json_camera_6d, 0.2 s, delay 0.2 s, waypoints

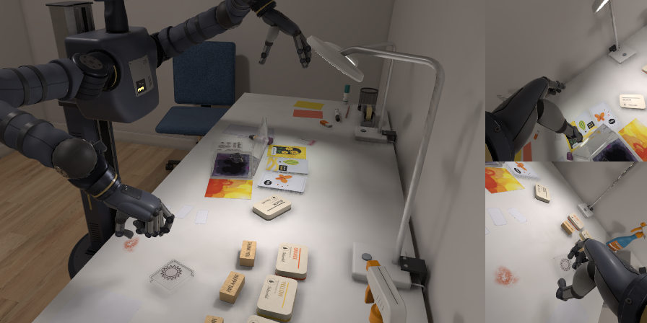R -203 157 808, -2 89 45, 99 -4 12, 31, tips 15 15 111, 15 78 112, 6 44 73, -10 40 65, -21 39 59. L 111 -271 1052, -1 89 45, -97 -13 23, 96, tips 15 12 123, 21 -106 124, 4 -106 125, -13 -107 122, -28 -104 102. Camera 599, 1 -89 -45
{"right": {"position": [-0.203, 0.157, 0.808], "rotation": [-0.126, -0.453, 0.883, 0.992, -0.043, 0.119], "gripper": 0.031, "thumb": [0.015, 0.015, 0.111], "index": [0.015, 0.078, 0.112], "middle": [0.006, 0.044, 0.073], "ring": [-0.010, 0.040, 0.065], "little": [-0.021, 0.039, 0.059]}, "left": {"position": [0.111, -0.271, 1.052], "rotation": [-0.260, 0.432, -0.864, -0.965, -0.129, 0.226], "gripper": 0.096, "thumb": [0.015, 0.012, 0.123], "index": [0.021, -0.106, 0.124], "middle": [0.004, -0.106, 0.125], "ring": [-0.013, -0.107, 0.122], "little": [-0.028, -0.104, 0.102]}}

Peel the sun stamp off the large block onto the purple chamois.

{"right": {"position": [-0.150, 0.214, 0.809], "rotation": [-0.229, -0.439, 0.869, 0.973, -0.086, 0.213], "gripper": 0.031, "thumb": [0.015, 0.013, 0.109], "index": [0.015, 0.081, 0.111], "middle": [0.006, 0.044, 0.074], "ring": [-0.010, 0.041, 0.066], "little": [-0.021, 0.039, 0.059]}, "left": {"position": [0.111, -0.272, 1.053], "rotation": [-0.260, 0.431, -0.864, -0.966, -0.130, 0.225], "gripper": 0.096, "thumb": [0.015, 0.012, 0.123], "index": [0.021, -0.106, 0.124], "middle": [0.004, -0.106, 0.125], "ring": [-0.013, -0.107, 0.122], "little": [-0.028, -0.104, 0.102]}}
